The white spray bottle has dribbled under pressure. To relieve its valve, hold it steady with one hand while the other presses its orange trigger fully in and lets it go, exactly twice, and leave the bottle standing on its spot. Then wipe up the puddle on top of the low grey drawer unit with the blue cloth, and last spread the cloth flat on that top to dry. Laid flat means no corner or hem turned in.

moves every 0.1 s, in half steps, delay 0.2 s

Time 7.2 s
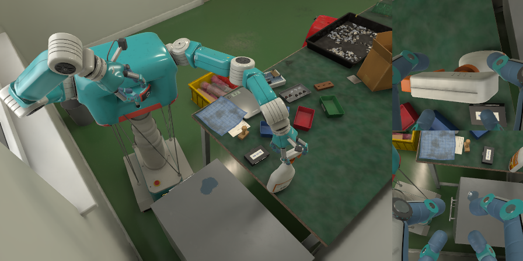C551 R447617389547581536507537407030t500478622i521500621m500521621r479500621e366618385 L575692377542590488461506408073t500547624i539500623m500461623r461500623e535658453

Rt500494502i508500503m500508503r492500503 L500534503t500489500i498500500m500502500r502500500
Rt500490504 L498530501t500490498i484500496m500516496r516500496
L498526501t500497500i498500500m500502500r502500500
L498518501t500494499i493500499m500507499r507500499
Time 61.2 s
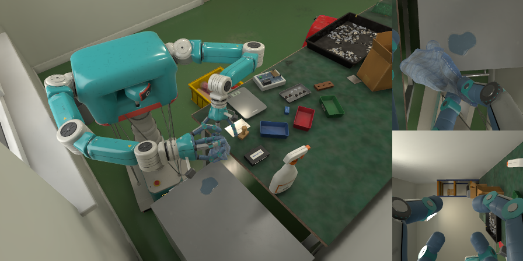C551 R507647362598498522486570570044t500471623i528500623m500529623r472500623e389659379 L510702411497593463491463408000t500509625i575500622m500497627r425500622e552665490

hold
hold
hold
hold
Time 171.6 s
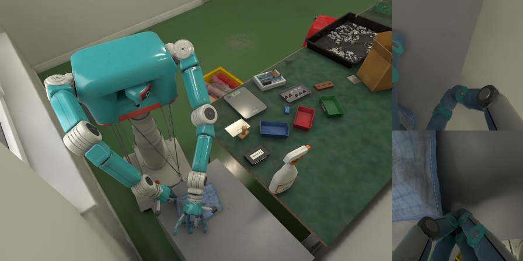C551 R457767368545589512436523573000t500496624i506500628m500504627r493500628e392663380 L480762329485558420554436444000t500501621i567500625m500494623r429500624e495710440

Lt500500499i513500495r490500496
Li516500493r487500494
Lt500499499i516500493m500504498r489500495
Li516500493r492500496
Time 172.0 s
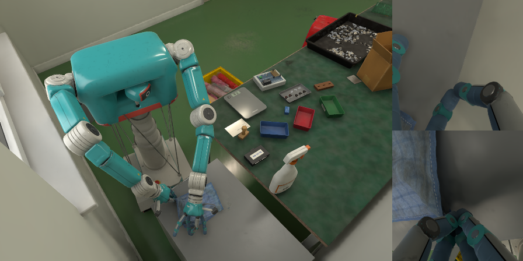C551 R457767368545588512436523573000t500496624i506500628m500504627r493500628e392663380 L479762328485557419554436445000t500504621i569500624m500494623r421500620e494709440

L505502507500502500500i516500492
L509496509499506498500r497500498
L510484510495510493500
L511470509492516489500i508500495
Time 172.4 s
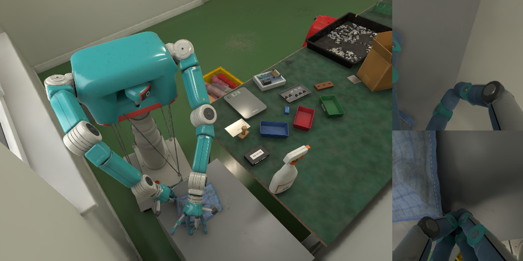C551 R457767368545589512436523573000t500496624i506500628m500504627r493500628e392663380 L480761328483557419552435444000t500504621i578500621m500494623r415500617e496709441

L511460512490522485500
L514456517487524482500i502500499
L517460524486526480500
L518464529488528479500
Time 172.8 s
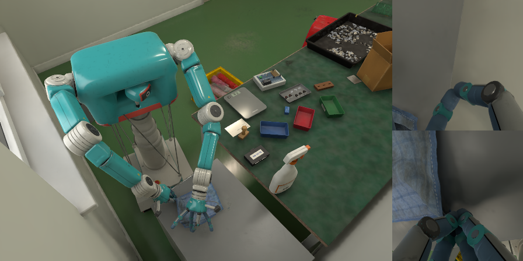C551 R457767368545589512436523573000t500496624i506500628m500504627r493500628e392663380 L483754331477553418535426442000t500504621i586500616m500494623r414500616e506708444

L520468535488528479500
L521470539486526480500t500498499
L520474542488526479500
L519472540488526479500
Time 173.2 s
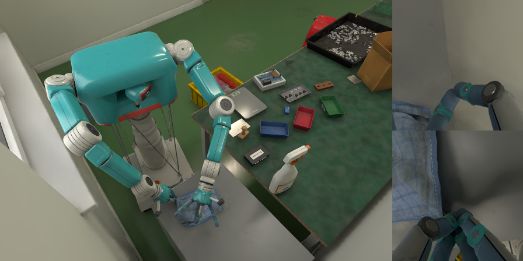C551 R457767368545589512436523573000t500496624i506500628m500504627r493500628e392663380 L487747338468549419511417445000t500504621i586500616m500494623r414500616e519705451

L519472540488526479500
L522472541488526479500
L522472541486528480500
L521474539488528479500
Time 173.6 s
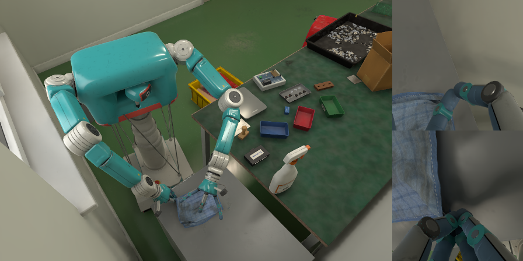C551 R457767368545589512436523573000t500496624i506500628m500504627r493500628e392663380 L492742347460548422487412454000t500504621i586500616m500494623r414500616e529702458

L521472539488526479500
L522472541486526480500
L521476544486528480500m500504498
L520478545488528479500
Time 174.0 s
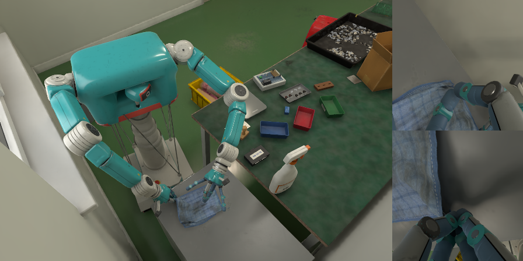C551 R457767368545589512436523573000t500496624i506500628m500504627r493500628e392663380 L496736356452547426465412467000t500504621i586500616m500494623r414500616e535702466

L520480545487526478500
L519482548487526478500
L519484550488526479500
L520482549488526479500
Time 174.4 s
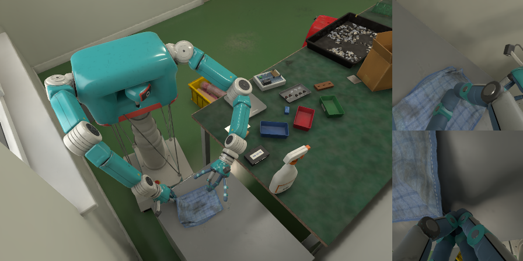C551 R457767368545589512436523573000t500496624i506500628m500504627r493500628e392663380 L501732367444549433444418487000t500504621i586500616m500494623r414500616e539701474

L520482549488528479500
L519484550488528479500
L519484550488526479500
L520482549489526481500
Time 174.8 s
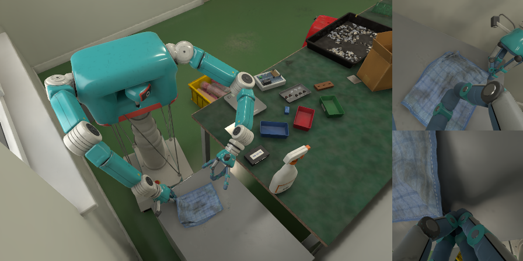C551 R457767368545589512436523573000t500496624i506500628m500504627r493500628e392663380 L505729377439552440432427505000t500504621i586500616m500494623r414500616e543699482

L518484546488524484500
L513486540490522485500
L511490529493516487500
L508492519496510491500
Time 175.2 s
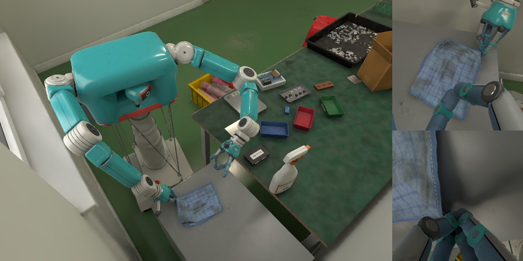C551 R457767368545589512436523573000t500496624i506500628m500504627r493500628e392663380 L509726387436555446426438524000t500504621i586500616m500494623r414500616e546697489

L503494510
hold
hold
hold
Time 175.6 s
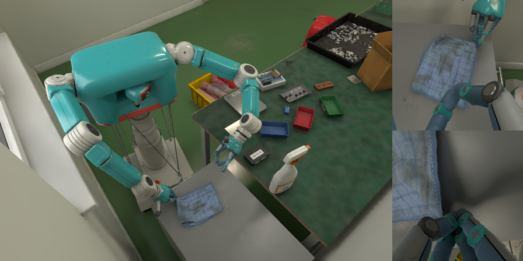C551 R457767368545589512436523573000t500496624i506500628m500504627r493500628e392663380 L510726390436557448424441529000t500504621i586500616m500494623r414500616e547696490

Lt500497498
Lt500502501i499500501m500497501r501500501
Lt500524508i495500503m500476507r505500503
Lt500549508i490500506m500456507r510500506
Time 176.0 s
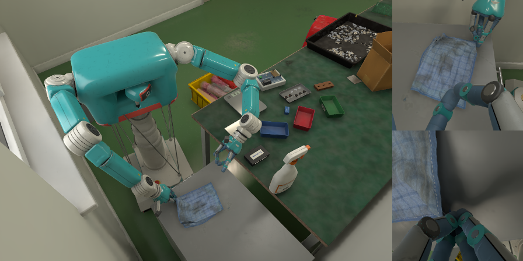C551 R457767368545589512436523573000t500496624i506500628m500504627r493500628e392663380 L510726390436557448424441529000t500504621i586500616m500493623r414500616e547696490

Lt500561500i488500506m500444501r512500506
Lt500541496m500452494
Lt500524494
Lt500512496
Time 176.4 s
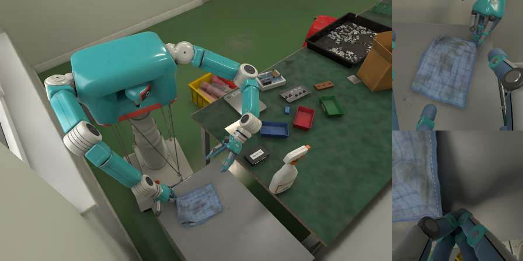C551 R457767368545589512436523573000t500496624i506500628m500504627r493500628e392663380 L510726390436557448424441529109t500563627i575500622m500440629r425500622e547696490

hold
hold
R501488502 Lt500496500i496500501m500503499r503500500
R505476504502500499500 Lt500487500i488500500m500511499r511500500
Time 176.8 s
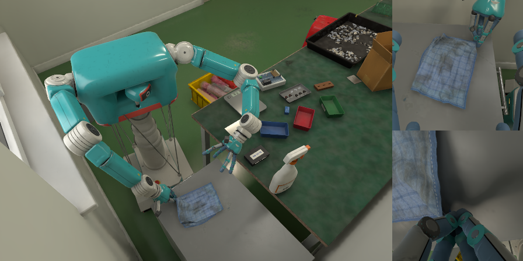C551 R457767368545589512436523573000t500496624i506500628m500504627r493500628e392663380 L510726390436557448424441529126t500575623i574500623m500427624r427500623e547696490

R510460503500498497500 Lt500487500i487500500m500511499r512500500
R512448503500498497500 Lt500490500i489500500m500509499r511500500
R518434504500498497500 Lt500493500i489500500m500510499r511500500
R522424507502498496500 Lt500494500i488500500m500511500r511500500
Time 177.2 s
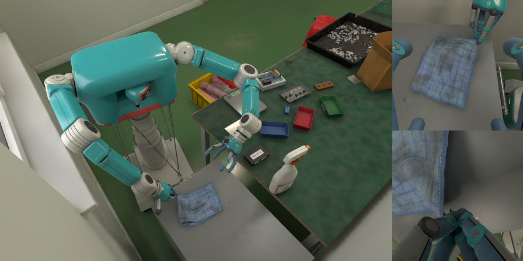C551 R459759368546588513435524572000t500496624i506500628m500504627r493500628e392657380 L510726390436557448424441529109t500561623i560500623m500439624r439500623e547696490

R526420509502496496500 Lt500495500i489500500m500511500r511500500
R529420509502496496500 Lt500494500i489500500m500512500r511500500
R531420510 Lt500493500i488500500m500511500r511500500
R533420508500498497500 Lt500492500i488500500m500512500r512500500
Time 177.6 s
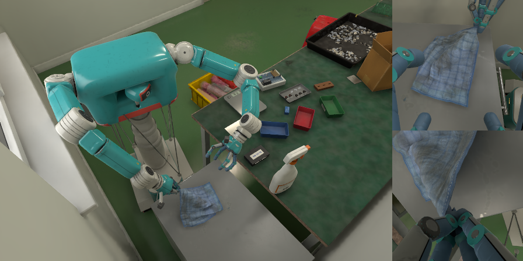C551 R465743370548586515434525571000t500496624i506500628m500504627r493500628e392646383 L510726390436557448424441529089t500554624i547500623m500452623r452500623e547696490

R534418510501498494500 Lt500491500i488500500m500512500r512500500
R534418510501498494500 Lt500491500i488500500m500512500r512500500
R533420508500498497500 Lt500491500i487500500m500512500r513500500
R530424508500496497500 Lt500488500i489500500m500512500r512500500
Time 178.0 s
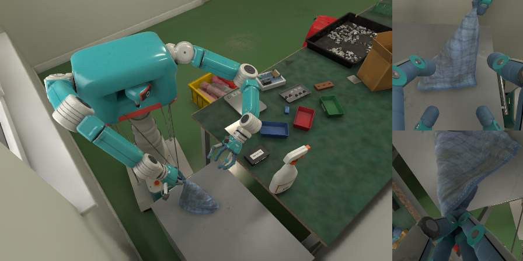C551 R473725372551585516434526570000t500496624i506500628m500504627r493500628e394636388 L510726390436557448424441529064t500543624i533500623m500466623r466500624e547696490

R526428509 Lt500487500i494500500m500506500r506500500
R520430508502498496500e493478507 Lt500487499i496500499m500505499r504500499
R519432509e491480504 Lt500496499i493500498m500507498r507500498
R516432506500498497500 Lt500489496i481500492m500520492r520500492
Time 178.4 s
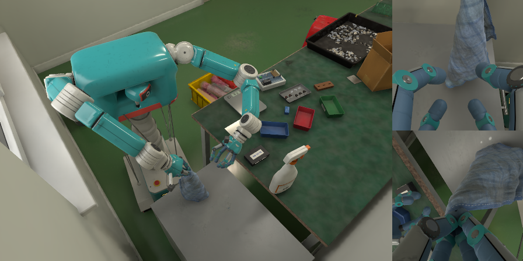C551 R479708373552583518433527569000t500496624i506500628m500504627r493500628e394630391 L510726390436557448425441529038t500527623i523500623m500476623r476500623e547696490

R516434506500498497500 Lt500498499i498500499m500502499r502500499
R516436506500498497500 Lt500489496i489500495m500511495r511500495
R513442505 Lt500501502i510500504m500491504r490500504
R512450506500498497500
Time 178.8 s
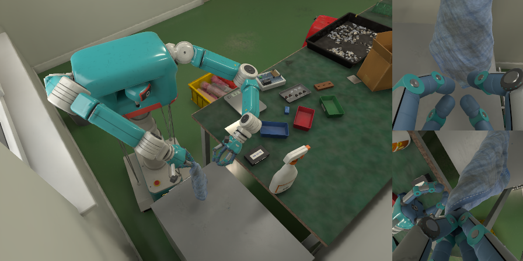C551 R482695374553583519433528569000t500496624i506500628m500504627r493500628e393625394 L510726390436557448424441529022t500521621i514500620m500486620r486500620e547696490

R509464506
R504476502e495500496 Lm500495501
R501488502
hold
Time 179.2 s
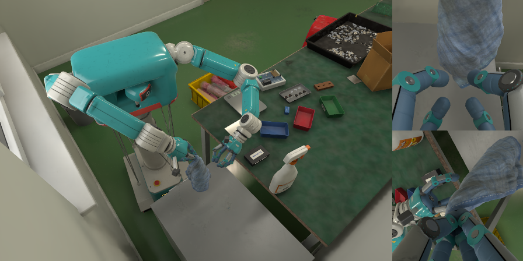C551 R484687375554582519432528568000t500496624i506500628m500504627r493500628e393623395 L510726390436557448425441529031t500523623i522500623m500479623r478500623e547696490

R500496503
hold
hold
hold
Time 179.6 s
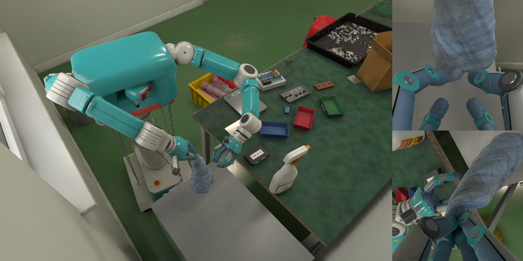C551 R485687375554582519433528568000t500496624i506500628m500504627r493500628e393623395 L510726390436557448424441529032t500523623i522500623m500477623r477500623e547696490

hold
hold
hold
hold
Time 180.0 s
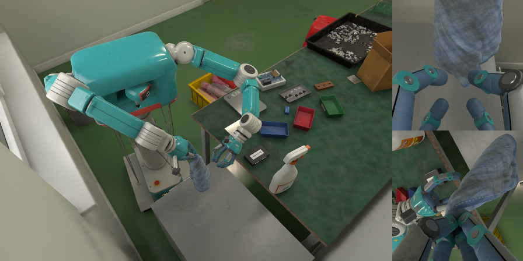C551 R485687375554582519432528568000t500496624i506500628m500504627r493500628e393623395 L510726390436557448424441529032t500523623i522500623m500477623r477500623e547696490

hold
hold
hold
hold
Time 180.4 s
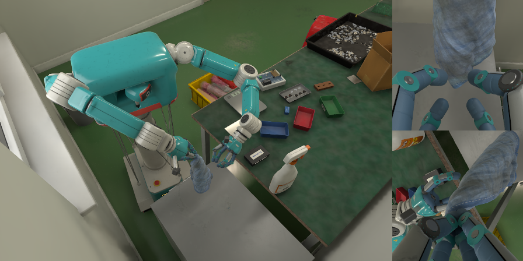C551 R485687375554582519432528568000t500496624i506500628m500504627r493500628e393623395 L510726390436557448424441529032t500523623i522500623m500477623r477500623e547696490

hold
hold
hold
hold
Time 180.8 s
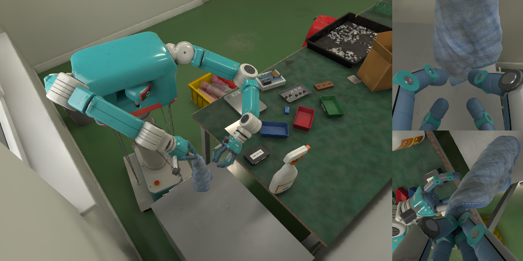C551 R485687375554582519432528568000t500496624i506500628m500504627r493500628e393623395 L510726390436557448424441529032t500523623i522500623m500477623r477500623e547696490

hold
hold
hold
hold
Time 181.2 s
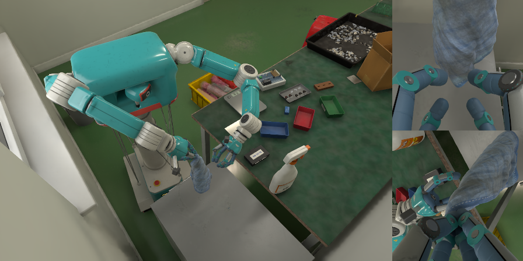C551 R485687375554582519432528568000t500496624i506500628m500504627r493500628e393623395 L510726390436557448424441529032t500523623i522500623m500477623r477500623e547696490

hold
hold
hold
hold
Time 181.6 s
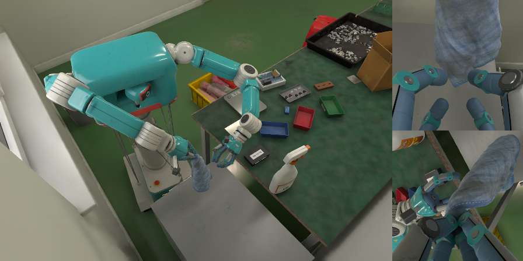C551 R485687375554582519432528568000t500496624i506500628m500504627r493500628e393623395 L510726390436557448424441529032t500523623i522500623m500477623r477500623e547696490

hold
hold
hold
hold
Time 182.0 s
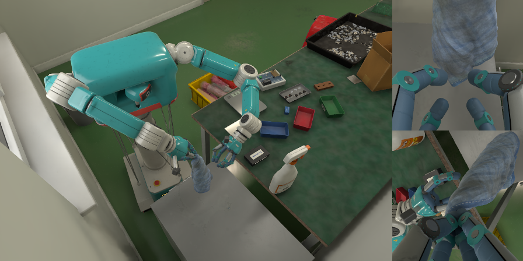C551 R485687375554582519432528568000t500496624i506500628m500504627r493500628e393623395 L510726390436557448424441529032t500523623i522500623m500477623r477500623e547696490

hold
hold
hold
hold
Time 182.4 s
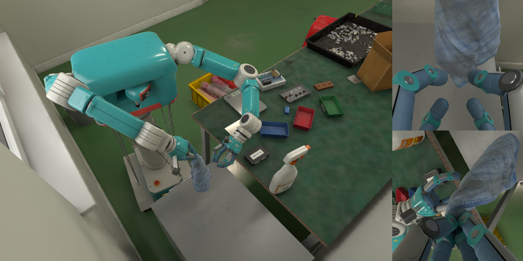C551 R485687375554582519432528568000t500496624i506500628m500504627r493500628e393623395 L510726390436557448424441529032t500523623i522500623m500477623r477500623e547696490

hold
hold
hold
hold
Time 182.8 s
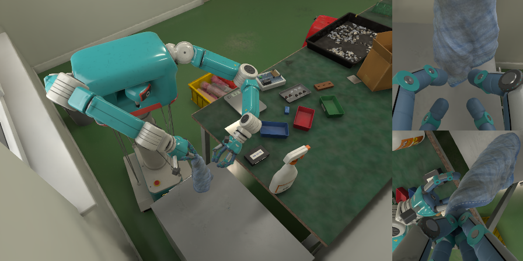C551 R485687375554582519432528568000t500496624i506500628m500504627r493500628e393623395 L510726390436557448424441529032t500523623i522500623m500477623r477500623e547696490

hold
hold
hold
hold
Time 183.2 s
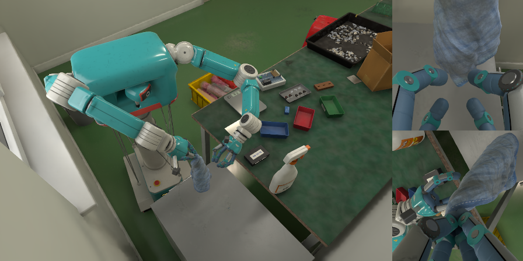C551 R485687375554582519432528568000t500496624i506500628m500504627r493500628e393623395 L510726390436557448424441529032t500523623i522500623m500477623r477500623e547696490

hold
hold
hold
hold
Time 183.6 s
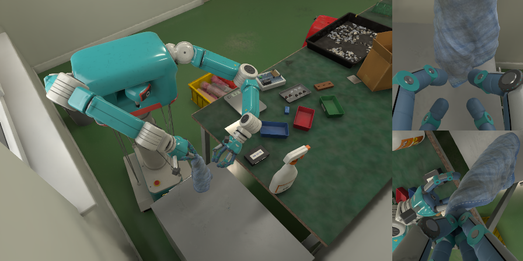C551 R485687375554582519432528568000t500496624i506500628m500504627r493500628e393623395 L510726390436557448424441529032t500523623i522500623m500477623r477500623e547696490

hold
hold
hold
hold
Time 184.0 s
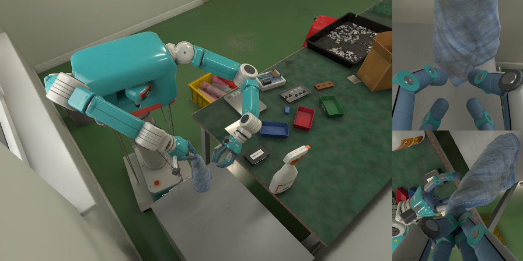C551 R485687375554582519432528568000t500496624i506500628m500504627r493500628e393623395 L510726390436557448424441529032t500523623i522500623m500477623r477500623e547696490

R498498501500502500500
R498498501506508501500
R498496501510514503500
R498496501517526507500
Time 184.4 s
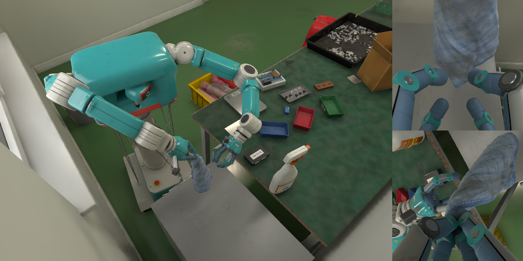C551 R484687375554582519435526572000t500496624i506500628m500504627r493500628e393623395 L510726390436557448424441529032t500523623i522500623m500477623r477500623e547696490

R500496503527540510500
R500498503533550511500e501500502
R500498503536556513500e497504495
R498498501539560514500
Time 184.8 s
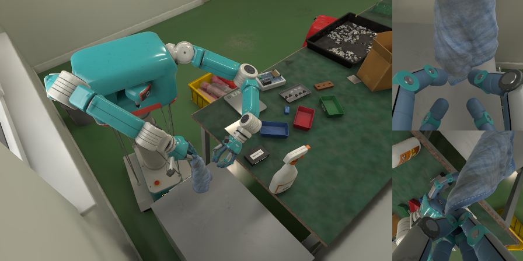C551 R485687375554582519456508589000t500496624i506500628m500504627r493500628e394623396 L510726390436557448424441529032t500523623i522500623m500477623r477500623e547696490

R500496500539562514500e499500498
R500496503539560514500
R498496501539560514500e500500500
R500496503540560515500e499502498
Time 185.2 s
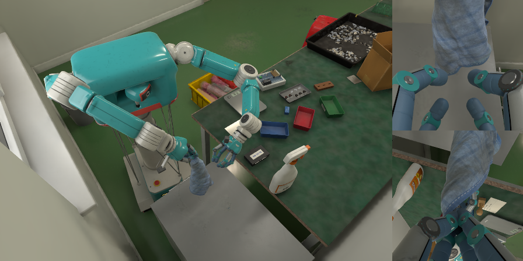C551 R484687375554582519500477597000t500496624i506500628m500504627r493500628e394623396 L510726390436557448424441529032t500523623i522500623m500477623r477500623e547696490

R498498501540562515500
R500498500539562514500t500530475e500500500
R500496503538560515500
R498498501540560515500e500504497
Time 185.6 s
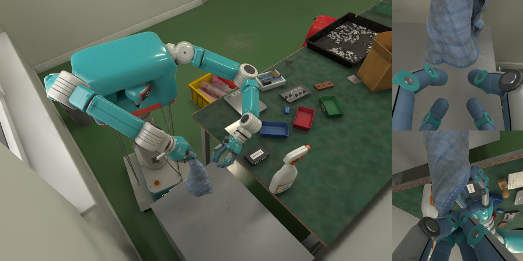C551 R485687375554582519546452575000t500497624i506500628m500504627r492500628e394623396 L510726390436557448424441529032t500523623i522500623m500477623r477500623e547696490

R500498503539560514500e499506491
R498498501539560514500
R498496501538558515500e501500502
R500496503534552513500
